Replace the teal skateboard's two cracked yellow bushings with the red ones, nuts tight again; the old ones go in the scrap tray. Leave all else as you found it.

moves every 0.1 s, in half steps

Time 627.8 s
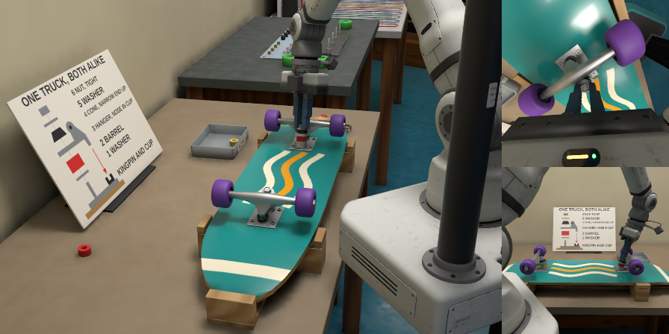C525 R530637593493597475570487430013e563516546

hold
hold
R500500500501494501500
R500490500504466510500
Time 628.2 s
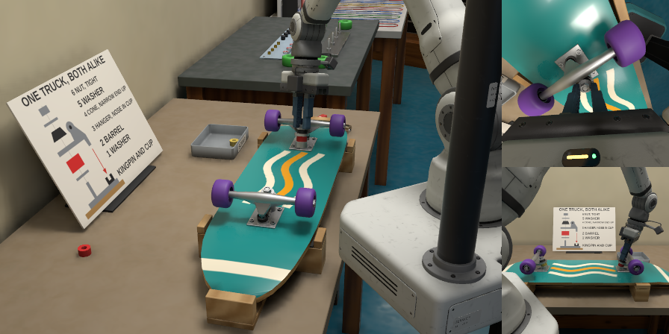C525 R530637593493597475571487431018e563517547

R501482499505434517500
R504482499508412523500
R504492499508402526500
R504498501508398526500
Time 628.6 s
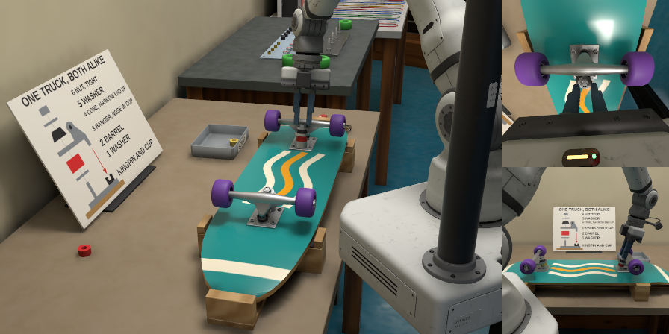C525 R530635593492597475599504487018e564515545

R503504500508404523500
R501512499505440514500
R500518497
R499514499500496500500
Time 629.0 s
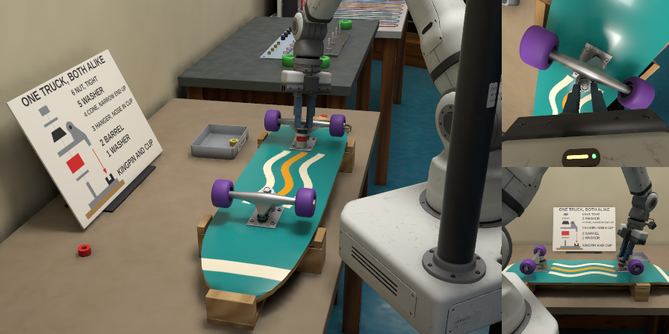C525 R531637593493597475597513522018e564516546

R499506499500500500482
hold
R500502500
hold
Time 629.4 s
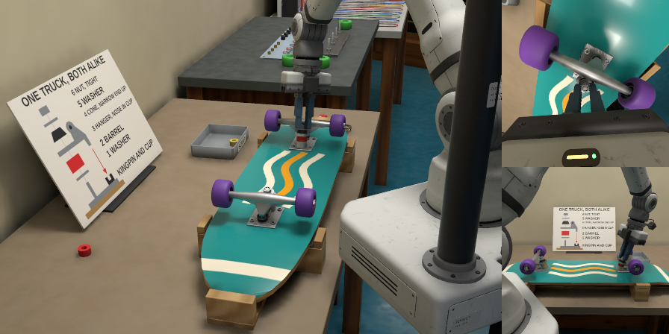C525 R530637593493597475596513523013e564516546

R500502500500510497500
R499502499496550487500
R497502500492592477500
R497502500489616472500
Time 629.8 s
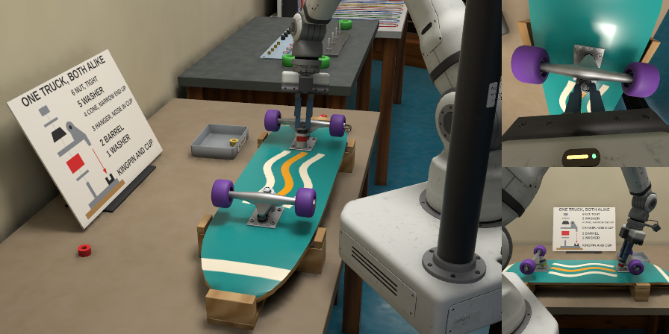C525 R530637593493597475600505492013e564516546

R497502500490620470500
R499502501490620470500
R499502501493610473500
R499502501495570483500
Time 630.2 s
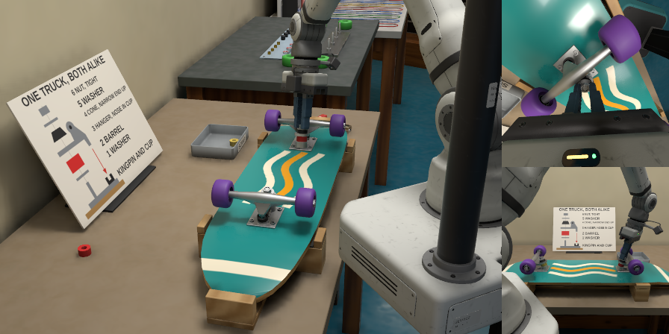C525 R530637593493597475557484420013e563516546

hold
R500502500499508499500
hold
R500502500500504500500
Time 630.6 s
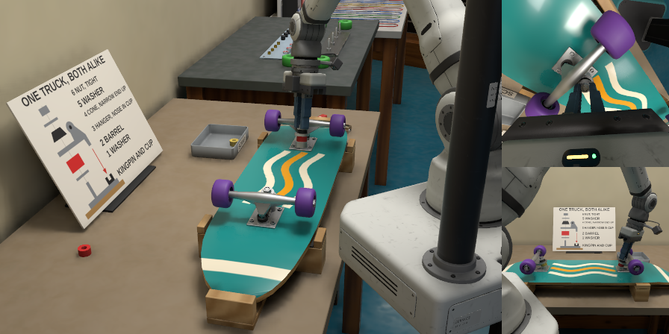C525 R530637593493597475553482417013e563517547

hold
R500502500500502500510
R500502500500504500507
hold
hold
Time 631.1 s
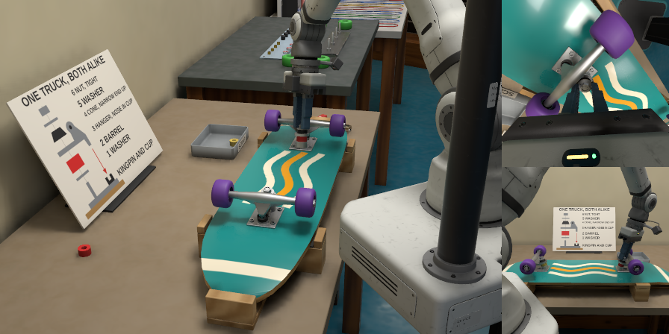C525 R529637593493597475552482416020e563517547

R500502500500500500500
R501488504
R503466509
R501450504
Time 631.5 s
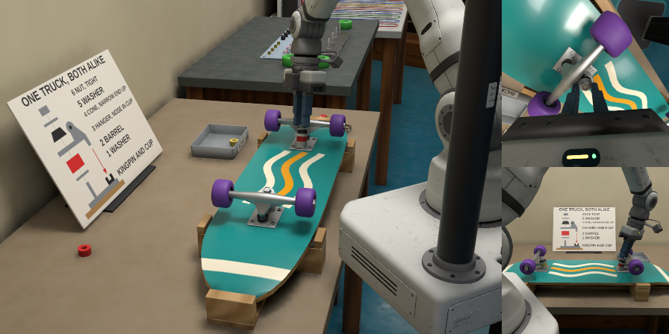C525 R530635594493597475552482416020e564516546

R500446492501498501500
R493460470503480503500
R488478453507454504500
R485492442508434506500
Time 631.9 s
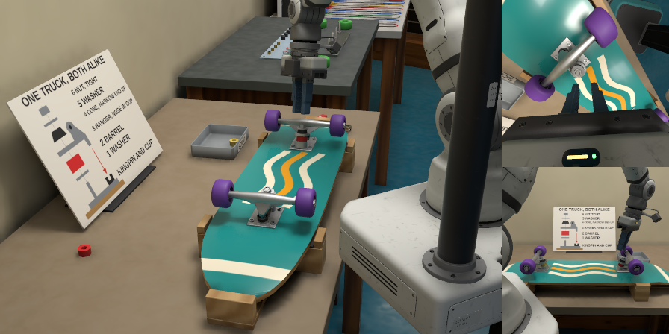C525 R529627589495597477564485424020e565510539

R484496438508424506500
R485498439510422507500
R485500439510420507500
R484500440510420507500
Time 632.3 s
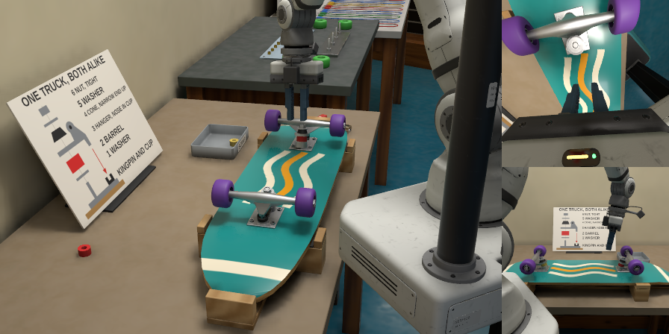C525 R525626577501598482594493468020e563506530

R484498440510422507500
R484498440510422507500
R484498440510420507500
R482500442511420509500
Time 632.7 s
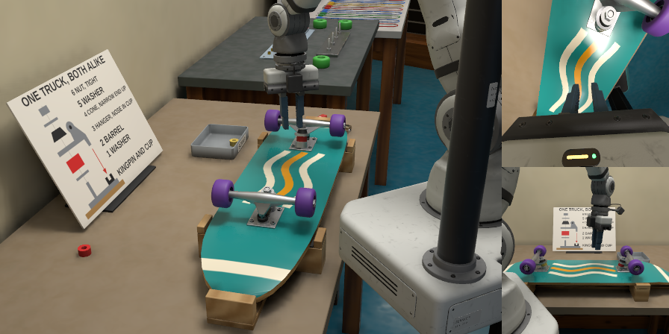C525 R522626565504599491597498523020e563501520

R481500440511422509500
R481498440510422507500
R481498440507422504500
R484498443506422500500
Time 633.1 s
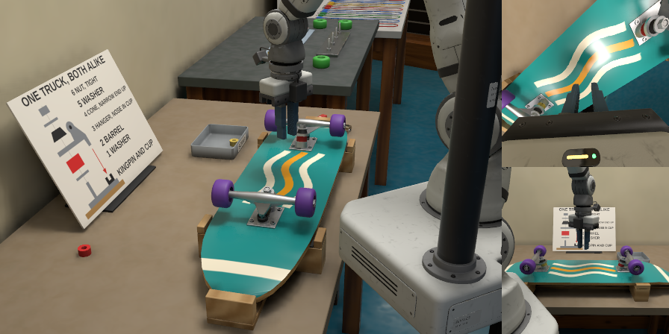C525 R518626553501600499571500571020e564498511

R485498442504422493500
R487498443504420490500
R487500443503420489500
R487500443502420487500
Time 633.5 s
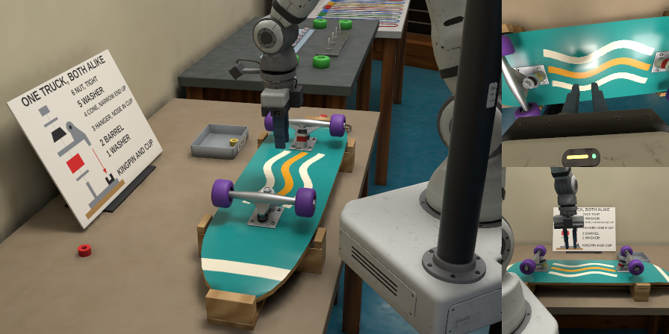C525 R515626541506600504522495597020e563497505

R485498445504422487500
R485498445504422487500
R485498445503422489500
R485498445503422489500
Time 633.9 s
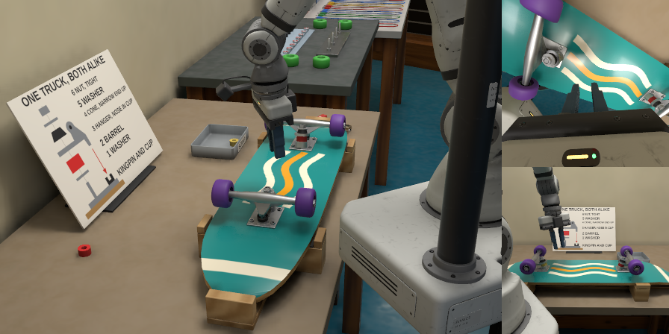C525 R512625530511599512466493594020e562496499

R482498445503422489500
R482498445503422489500
R484500446503420489500
R484504446503422489500
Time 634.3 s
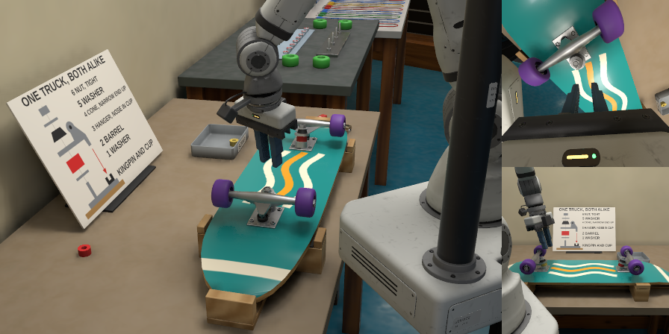C525 R509625520510598519426495567020e561496493

R485508447503426489500
R488508462503448492500
R493504482501476496500
R499502496499494499500
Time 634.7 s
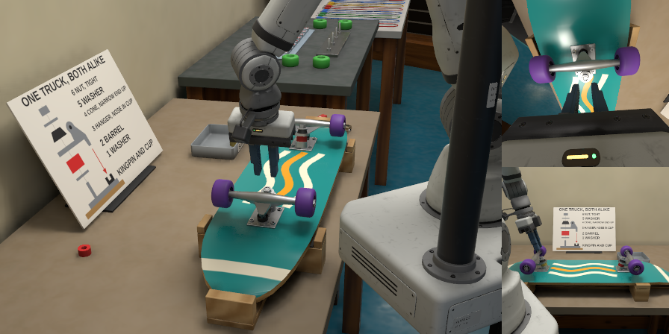C525 R506626511507596525404500528020e560496490

hold
hold
R501512504501524507500
R501524507504546513500
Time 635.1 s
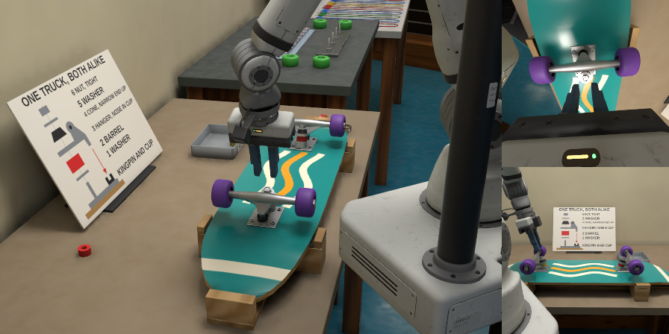C525 R506627511507597525404500528020e559497490

R503534509504560516500
R504534507504558516500
R504532507503546511500
R503528506501530507500
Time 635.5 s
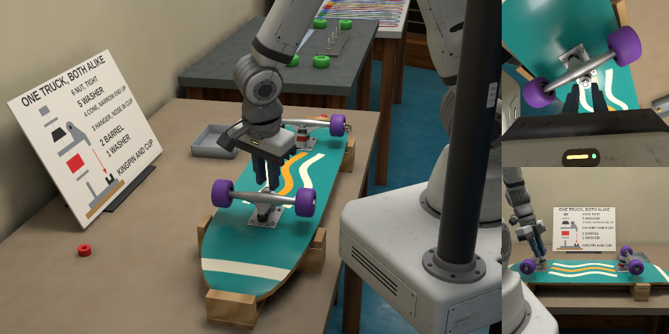C525 R507633513507597525423489563020e553499491

R501518504501516504500
R501506501
hold
hold
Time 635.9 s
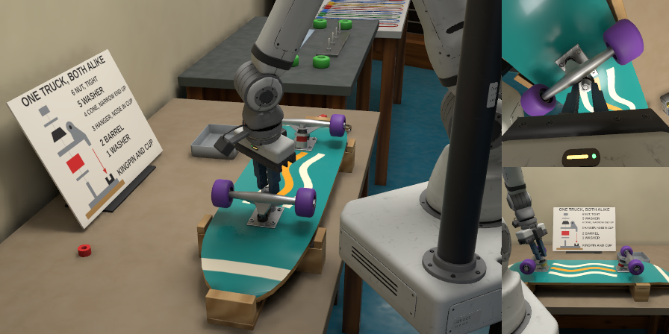C525 R507636513507597525430487570020e551500492

hold
R500502500
R501504501
R500506503
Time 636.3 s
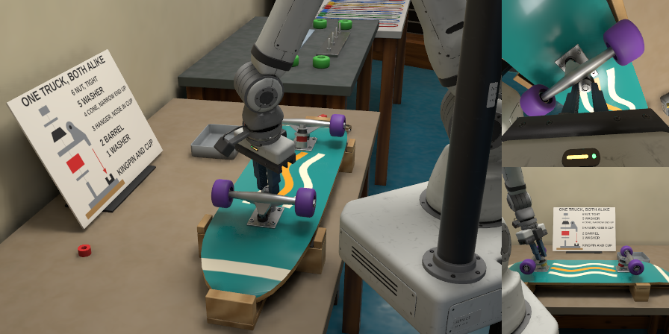C525 R507637513507597525430487570020e551500492

R500506503
R500506503
R500500500
hold
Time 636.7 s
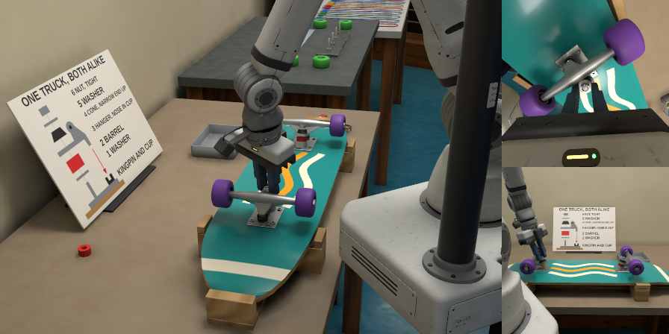C525 R507637514507597525430487570020e551500492

hold
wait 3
R500500500500500500480
R500502503500494497500
R499502501499462490500
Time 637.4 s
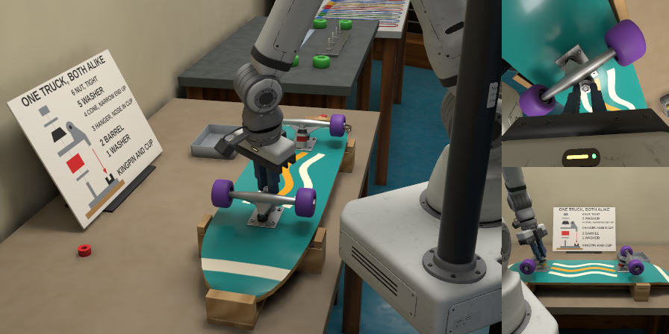C525 R507637514507597525427488568014e551500492

R497502503496428482500
R497502503493408476500
R497502503493404476500
R497502503493402476500
